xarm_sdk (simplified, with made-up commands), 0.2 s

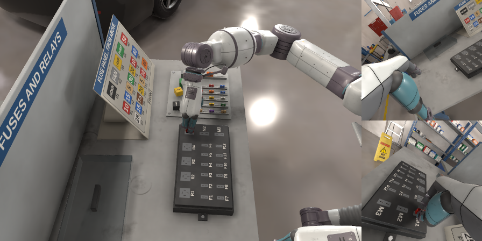R 717 -240 73, 3 8 -100, 21 97 9, 0, tips 21 46 152, 25 70 155, 9 56 78. L 501 248 288, 0 0 -100, -100 0 0, 119, tips 22 14 152, 30 -130 154, 6 -130 154. Camera 740 411 905, 1 -63 -77, -100 -4 1
right.set_servo_cartesian([716.6, -240.1, 73.1, 175.0, 0.4, 167.6])
right.set_gripper_position(0)
right.move_thumb(21.5, 46.5, 152.3)
right.move_index(24.8, 69.6, 154.5)
right.move_middle(8.6, 56.3, 78.4)
left.set_servo_cartesian([500.9, 247.7, 288.0, -180.0, 0.0, -90.0])
left.set_gripper_position(850)
left.move_thumb(21.5, 13.6, 151.9)
left.move_index(29.9, -129.6, 153.6)
left.move_middle(5.8, -130.1, 154.5)

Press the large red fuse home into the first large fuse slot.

right.set_servo_cartesian([716.4, -241.1, 62.1, 175.1, 0.3, 167.5])
right.move_thumb(25.5, 67.5, 144.3)
right.move_index(28.4, 48.6, 146.5)
right.move_middle(8.6, 56.3, 78.2)
left.set_servo_cartesian([501.2, 247.5, 287.9, -180.0, 0.0, -90.0])
